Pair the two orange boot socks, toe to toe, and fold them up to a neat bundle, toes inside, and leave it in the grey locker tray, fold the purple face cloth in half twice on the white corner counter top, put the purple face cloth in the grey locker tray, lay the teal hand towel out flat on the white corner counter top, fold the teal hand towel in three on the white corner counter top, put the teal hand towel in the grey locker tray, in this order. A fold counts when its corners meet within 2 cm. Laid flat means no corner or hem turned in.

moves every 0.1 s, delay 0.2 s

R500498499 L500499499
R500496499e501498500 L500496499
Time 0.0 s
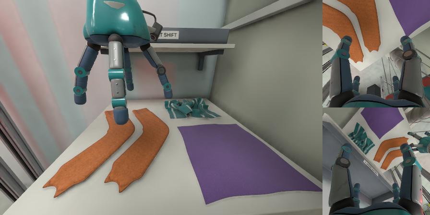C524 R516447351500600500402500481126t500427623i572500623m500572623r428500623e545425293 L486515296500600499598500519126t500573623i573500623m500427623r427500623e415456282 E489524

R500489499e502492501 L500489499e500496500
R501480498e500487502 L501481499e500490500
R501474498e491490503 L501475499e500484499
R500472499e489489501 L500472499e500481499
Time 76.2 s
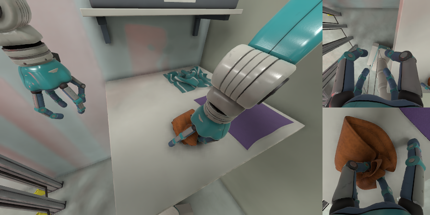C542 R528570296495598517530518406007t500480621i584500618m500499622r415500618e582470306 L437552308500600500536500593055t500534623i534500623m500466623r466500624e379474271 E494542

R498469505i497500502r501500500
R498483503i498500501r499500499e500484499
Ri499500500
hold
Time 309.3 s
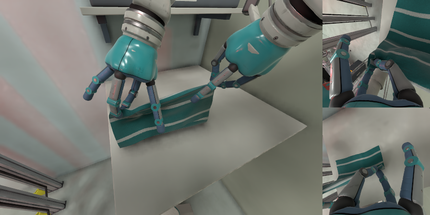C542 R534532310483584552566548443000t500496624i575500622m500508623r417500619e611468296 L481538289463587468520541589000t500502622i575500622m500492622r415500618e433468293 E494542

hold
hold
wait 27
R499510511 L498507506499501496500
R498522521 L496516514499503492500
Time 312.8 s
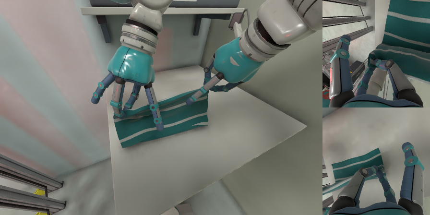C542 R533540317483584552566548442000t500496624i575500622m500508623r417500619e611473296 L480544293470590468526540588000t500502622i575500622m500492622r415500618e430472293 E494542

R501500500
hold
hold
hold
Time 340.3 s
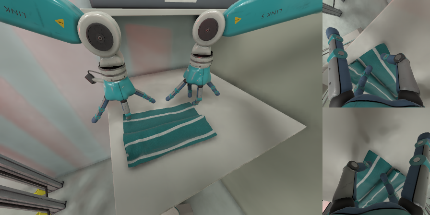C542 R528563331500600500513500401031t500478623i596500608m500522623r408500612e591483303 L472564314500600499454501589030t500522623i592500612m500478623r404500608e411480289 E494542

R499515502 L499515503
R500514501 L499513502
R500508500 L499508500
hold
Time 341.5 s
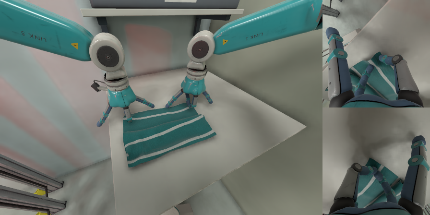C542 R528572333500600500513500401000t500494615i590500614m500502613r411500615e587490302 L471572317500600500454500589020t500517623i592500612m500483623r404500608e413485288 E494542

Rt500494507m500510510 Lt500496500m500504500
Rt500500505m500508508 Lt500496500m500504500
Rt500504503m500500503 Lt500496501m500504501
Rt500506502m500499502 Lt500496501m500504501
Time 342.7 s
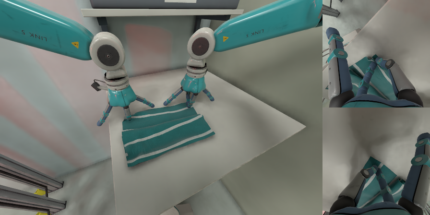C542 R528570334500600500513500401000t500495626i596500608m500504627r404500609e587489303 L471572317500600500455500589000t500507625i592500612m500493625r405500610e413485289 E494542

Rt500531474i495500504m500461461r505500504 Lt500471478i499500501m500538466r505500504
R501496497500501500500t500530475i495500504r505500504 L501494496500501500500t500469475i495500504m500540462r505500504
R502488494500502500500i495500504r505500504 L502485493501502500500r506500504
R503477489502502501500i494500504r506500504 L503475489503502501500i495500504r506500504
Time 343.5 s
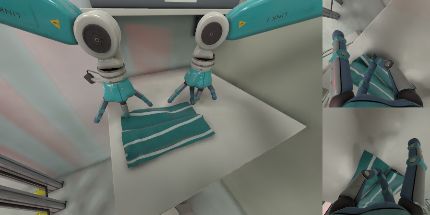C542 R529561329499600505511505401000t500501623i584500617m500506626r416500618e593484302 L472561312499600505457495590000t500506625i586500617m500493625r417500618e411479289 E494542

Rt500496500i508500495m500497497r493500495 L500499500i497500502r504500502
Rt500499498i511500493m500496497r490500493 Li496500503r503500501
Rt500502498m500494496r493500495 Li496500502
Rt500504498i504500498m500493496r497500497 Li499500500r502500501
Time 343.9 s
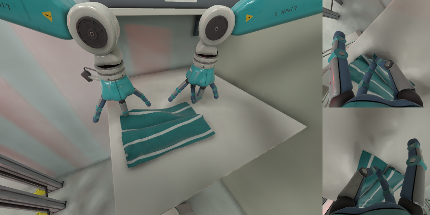C542 R529560328499600505510505401000t500496624i586500616m500507625r414500616e594482302 L472560312499600505456495590000t500506625i584500618m500493625r422500621e410477289 E494542

Rt500504498i499500501m500492496r501500501 Li502500499
Ri497500502m500493496
R500499499r504500502
Ri498500502r501500500
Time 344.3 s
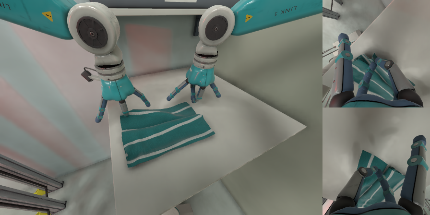C542 R529560328499600505510505401000t500496623i591500613m500506624r409500613e594483302 L472560312499600505456495590000t500506625i580500621m500493625r424500622e410477289 E494542

Ri498500502r501500500
Rt500503498r501500501
Ri501500499m500494496r502500502
hold
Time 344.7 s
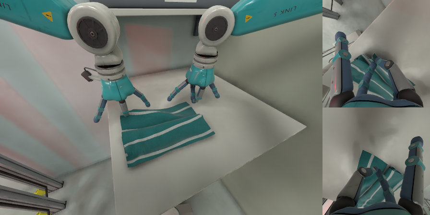C542 R529560328499600505510505401000t500496623i589500615m500506624r411500614e594483302 L472560312499600505456495590000t500506625i583500619m500493625r425500622e410477289 E494542

Ri503500498m500494497
Rt500502498
hold
hold
hold
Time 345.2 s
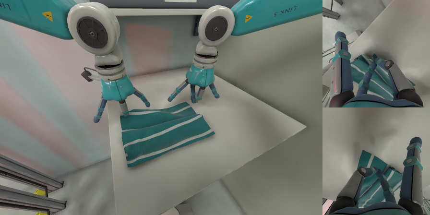C542 R529560328499600505510505401000t500496622i589500615m500506624r413500616e594483302 L472560312499600505456495590000t500506625i583500619m500493625r425500622e410477289 E494542

Rm500495497
hold
hold
Rt500502499
hold
hold
hold
hold
hold
hold
hold
Rm500496497
hold
hold
hold
hold
hold
hold
hold
Rt500501499
hold
hold
hold
Rt500502499
hold
hold
hold
hold
hold
hold
hold
hold
Rm500496498
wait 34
R499501501500498500500t500500499i501500499m500497498r499500499
R497504502499496500500t500491501i503500497m500507501r496500497
R497505503498495499500t500480501i506500495m500519501r492500494
R497505503498495499500t500479501i507500494m500522501r491500493
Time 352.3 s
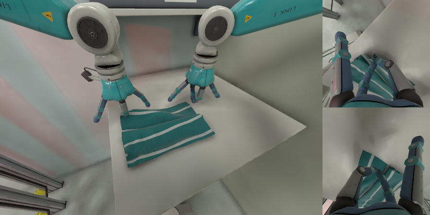C542 R529561329499600505511505401000t500495622i590500614m500506623r413500616e594483302 L472560312499600505456495590000t500506625i583500619m500493625r425500622e410477289 E494542

R497505503498496499500r494500495
R497506503498496500500t500494500m500508500
R498506503499496500500t500499500
R497508502499496500500
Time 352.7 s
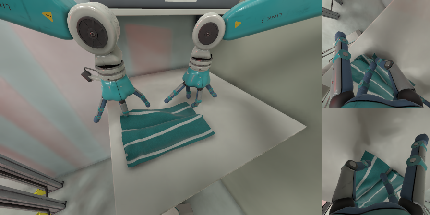C542 R528564330500600502518502402037t500474623i594500610m500524624r405500610e591485303 L472560312499600505456495590000t500506625i583500619m500493625r425500622e410477289 E494542

R498511502t500501500
R499513502m500499499
R499514501
R499514500m500499500
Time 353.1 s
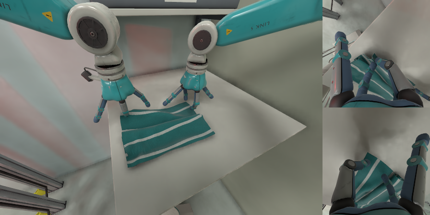C542 R526568332500600500523500403041t500473623i595500610m500527624r404500609e588487303 L472560312499600505456495590000t500506625i583500619m500493625r425500622e410477289 E494542

R499508500t500501500
R500506499500500499500t500502500i501500499m500496499
Rt500507498i499500501m500488496r503500502
Rt500512495i496500503m500481492r505500505
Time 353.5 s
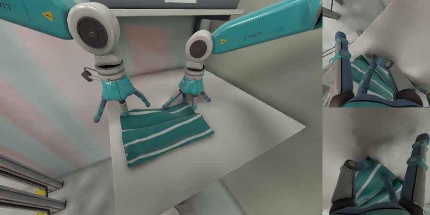C542 R526572333499600500523500403036t500475622i595500610m500524622r404500609e586490303 L472560312499600505456495590000t500506625i583500619m500493625r425500622e410478290 E494542

Ri494500505m500485494r505500504
Rt500503500i494500504m500493498r505500504
Rt500487507i505500496m500516507r496500496
Rt500483508
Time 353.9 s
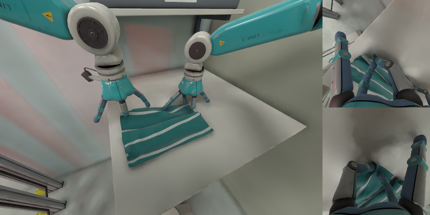C542 R526573333500600500523500403009t500487617i591500613m500509616r408500612e585490302 L472560312499600505456495590000t500506625i583500619m500493625r425500622e410477289 E494542

Rt500481508m500516506
Rt500483506m500514505
Rt500484505m500512504r499500500
Rt500485505m500512504
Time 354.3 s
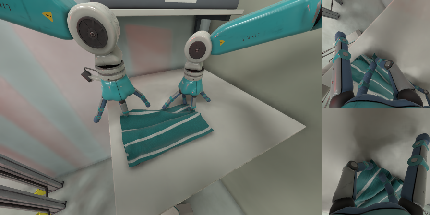C542 R526572333500600501523501403025t500480621i595500609m500518620r405500609e585490303 L472560312499600505456495590000t500506625i583500619m500493625r425500622e410478289 E494542

Rt500485504m500512504
Rm500513504
Rm500513504
Rm500514504
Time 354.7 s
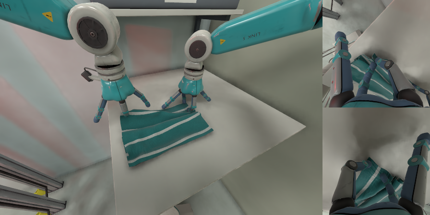C542 R526572333500600501523501403032t500477622i596500609m500522622r404500609e586490303 L472560312499600505456495590000t500506625i583500619m500493625r425500622e410478289 E494542

Rm500515504
Rr500500499
Rm500516504
Rm500517504r499500499
R502507499m500518505r497500497
R502508499r497500497
Rm500519505r497500497
R502509498r498500498
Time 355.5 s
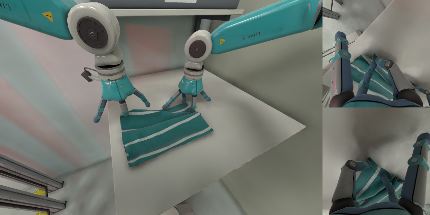C542 R526572333500600501523501403033t500477622i596500609m500522622r406500610e586490303 L472560312499600505456495590000t500506625i583500619m500493625r425500622e410478289 E494542

Rm500520505
hold
Rm500521505r498500498
Rm500522505
hold
Rm500523505r498500498
Rm500524505
Rt500485504r498500498
Rm500525505r498500498
Rr496500496
Rm500526505
hold
Rt500486503m500526505
Rm500527504
Rt500487503
Rt500489503
hold
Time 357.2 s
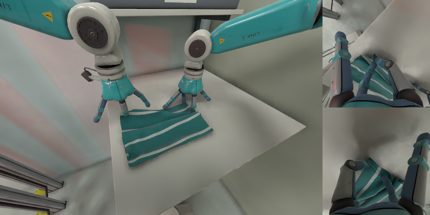C542 R525571333500600501523501403037t500474623i596500609m500524623r408500612e585490303 L472560312499600505456495590000t500506625i583500619m500493624r425500622e410478289 E494542

Rt500490502m500527504
Rm500528504
hold
Rt500492502
Rt500498501
Rt500500501m500523504
Rt500502501m500521504
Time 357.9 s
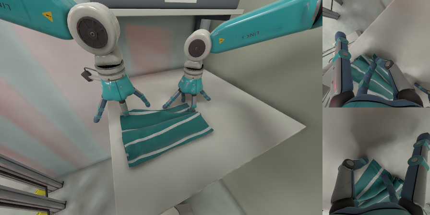C542 R525571333500600500523500403048t500468624i596500609m500529623r408500612e585490303 L472560312499600505456495590000t500506625i583500619m500493624r425500622e410477289 E494542

R503510496t500503500m500519504
Rt500504500m500517504
Rt500505499m500515504
Rt500504499m500514504
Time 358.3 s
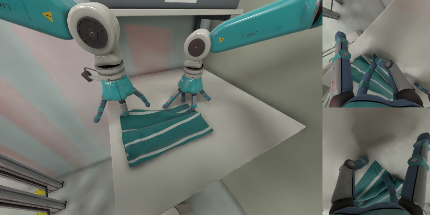C542 R525571334500600500523500403050t500469625i596500609m500532624r408500612e585490303 L472560312499600505456495590000t500506625i583500619m500493624r425500622e410477289 E494542

Rt500503499m500513504
Rt500502499m500513503
Rt500501499m500512503
Rm500511503
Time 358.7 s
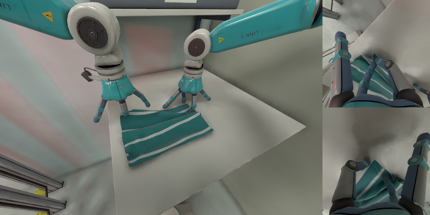C542 R525571333500600499523499403042t500475624i596500609m500530624r408500612e585490303 L472560312499600505456495590000t500506625i583500619m500493624r425500622e410477289 E494542

Rm500510503
Rm500509503
Rm500509503r498500498
Rm500508503
Rm500507503r496500496
hold
Rm500506503
hold
Rm500505504
hold
Rm500504504
hold
Rm500504503
Rt500504500m500501501
R502509500t500505500m500499500
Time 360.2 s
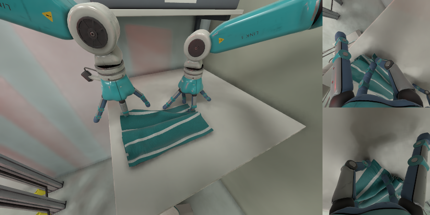C542 R526571333500600499523498403039t500475623i596500609m500527624r408500612e585490303 L472560312499600505456495590000t500506625i583500619m500493624r425500622e410478290 E494542

R502508500t500505500m500498500
Rt500505500m500500501
Rt500504500
Rt500504500m500501501
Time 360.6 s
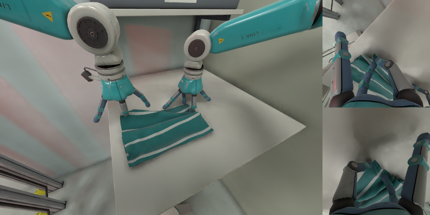C542 R525572333500600499523499403033t500480623i596500609m500526622r408500612e585490303 L472560312499600505456495590000t500506625i583500619m500493624r425500622e410477289 E494542

Rt500504500
Rt500504500
Rt500504500m500502501
Rt500504500
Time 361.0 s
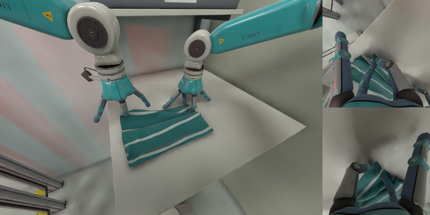C542 R525572333500600500523500403028t500484623i596500609m500526622r408500612e585490303 L472560312499600505456495590000t500506625i583500619m500493624r425500622e410477289 E494542

hold
Rt500503501m500503502
Rt500503501
Rt500503501
Rt500504500
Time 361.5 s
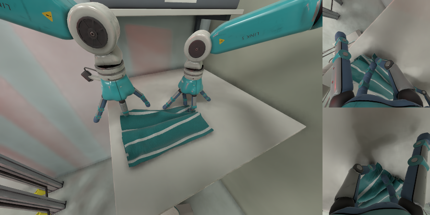C542 R525572333500600500523500403024t500489622i596500609m500526622r408500612e585490303 L472560312499600505456495590000t500506625i583500619m500493624r425500622e410477289 E494542

Rt500504500m500502501
Rt500504500
Rt500504501
Rt500503501m500503502
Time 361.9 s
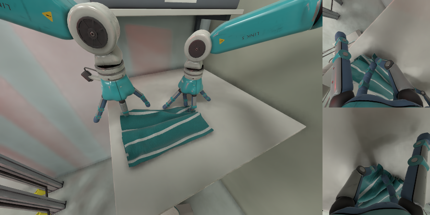C542 R525572333500600500523500403019t500494623i596500609m500526622r408500612e585490303 L472560312499600505456495590000t500506625i583500619m500493624r425500622e410477289 E494542

R503506497t500503501
Rt500504497m500493499r497500497
Rt500514489i498500502m500478491r499500499
Rt500521481i495500504m500467481r502500501
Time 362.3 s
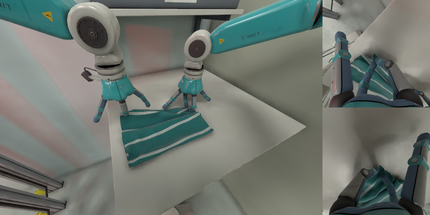C542 R525572333500600500523500403014t500500623i596500609m500527622r408500612e585490303 L472560312499600505456495590000t500506625i583500619m500493624r425500622e410477289 E494542

Rt500520483i493500505m500471482r504500503
Rt500518485i494500504m500473484r504500503
Ri495500504r502500502
Ri494500504
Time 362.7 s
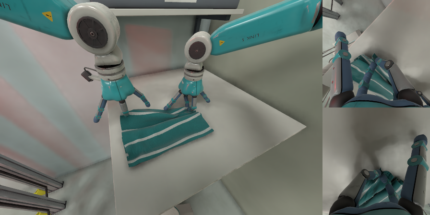C542 R526573333500600500523500403000t500506618i591500613m500519618r412500615e585490302 L472560312499600505456495590000t500506625i583500619m500493624r425500622e410477289 E494542

Rr501500500
Rt500518484i494500504m500472483
Ri494500503r502500501
Ri495500503r505500503
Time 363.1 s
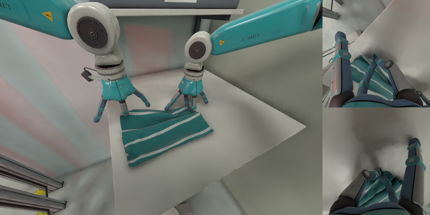C542 R526572333500600500523500403000t500506619i584500617m500519619r415500617e585490302 L472560312499600505456495590000t500506625i583500619m500493624r425500622e410477289 E494542

Rr506500503
Ri497500501
Ri498500501
Rr505500502
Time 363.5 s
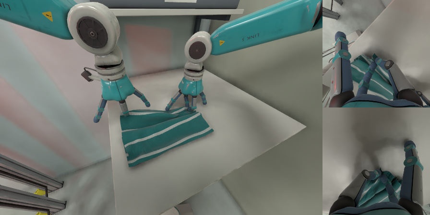C542 R526572333500600500523500403000t500506619i578500621m500519619r419500619e585490302 L472560312499600505456495590000t500506625i583500619m500493624r425500622e410477289 E494542

Ri498500501r505500503
Rr505500503
Ri499500500
Ri499500500r504500502
Ri498500500r503500501
hold
Rr504500502
Rr505500502
hold
hold
hold
Rr504500502
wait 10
R501496497
R502489496
R503482496501502500500
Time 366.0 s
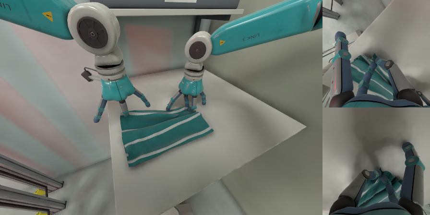C542 R526572333500600500523500403000t500506619i575500621m500519619r420500620e586490302 L472560312499600505456495590000t500506625i583500619m500493624r425500622e410477289 E494542

R503478494502505501500
R505477492504508501500
R506478491504509501500
R505485494503506501500
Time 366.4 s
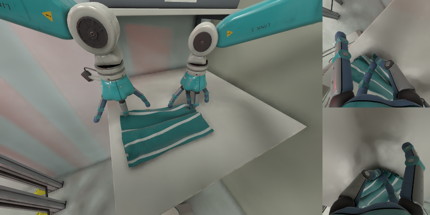C542 R527566331500600501520501402000t500506619i575500621m500518619r424500621e589487302 L472560312499600505456495590000t500506625i583500619m500493624r425500622e410477289 E494542

R502493497
hold
hold
hold
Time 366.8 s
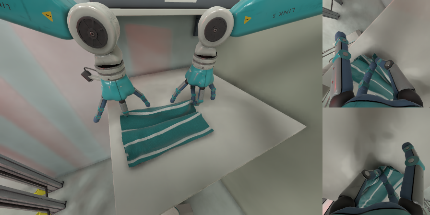C542 R529561329499600506511506401000t500506619i575500621m500518619r424500621e594483302 L472560312499600505456495590000t500506625i583500619m500493624r425500622e410477289 E494542

R499488495500499499500 L501487491501500501500
R499478490501498499500 L501476483
R499473487503497498500 L501471480502500500500
R499473486503497498500 L501472479502499500500
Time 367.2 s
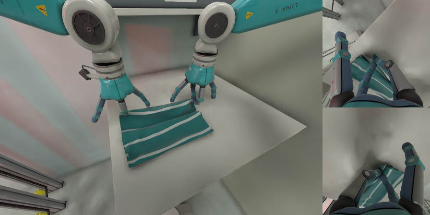C543 R528558327499600506512506401000t500506619i575500621m500518619r424500621e594482302 L473557309498600506457494590000t500506625i583500619m500493624r425500622e410476289 E494542

R499473487502497498500 L501471480
R500472488502497498500 L502469481501500501500
R502465485503498498500e505475500 L503464481502500501500e500473499
R503457483503499498500 L504458481503500501500e501470499
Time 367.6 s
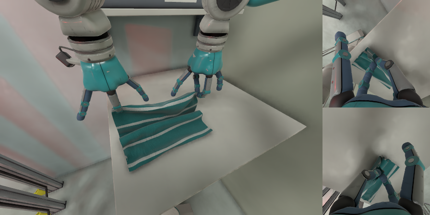C542 R528547322502600509517509402000t500506619i575500621m500518619r424500621e596475302 L473545301498600508456492589000t500506625i583500619m500493624r425500622e407469289 E494542

R504453482504500498500t500519483 L505454481503500501500
R505453482504501498500 L505454481502500502500
R505453482503501498500 L505454482502500502500
R505453483503500498500 L506454482503500501500
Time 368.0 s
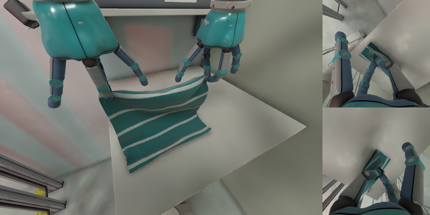C542 R530529315504599515518514403000t500506619i575500621m500518619r424500621e598464302 L475527294496599513456487589000t500506625i583500619m500494624r425500622e407457288 E494542

R505455483504500498500m500472483 L506455482503500501500
R505457483504500498500 L505456483502500501500
R505460485503500499500 L505459485502500501500
R504462486502500500500m500472482 L504462486502500501500e506472491
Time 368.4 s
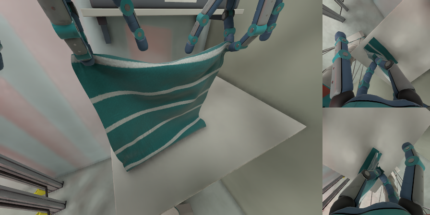C542 R532510308507598521518519404000t500505619i575500621m500518619r424500621e601452300 L477508286495598517456483588000t500506625i583500619m500494624r425500622e409444286 E494542

R504464487502500500500 L504464486502500501500
R504464487503500499500 L505464486503500501500
R504464487503500499500e502476490 L505464487503500501500
R503464487503500500500e503475488 L504463487502500501500
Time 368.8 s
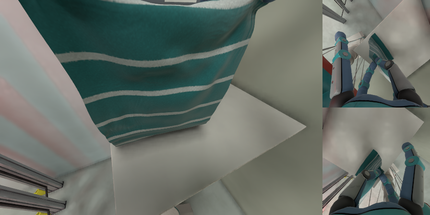C542 R534494303508597525519523404000t500505619i575500621m500518619r424500621e602442296 L478492281493598520457479588000t500506625i583500619m500494624r425500622e411432283 E494542

R503464487503500500500e503479489 L504463487502500501500
R504467487e502482490 L504466488502500501500
R503479492501500500500e501489493 L503479492
R501492497 L501492496501500500500
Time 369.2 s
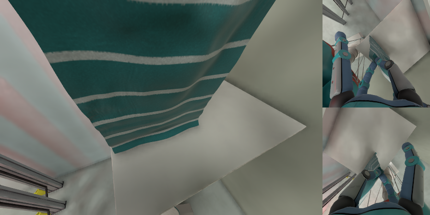C542 R536479298508595529519527406000t500505619i575500621m500518619r424500621e603433292 L480477276492597524457475587000t500506625i583500619m500494624r425500622e414422278 E494542

hold
hold
hold
hold
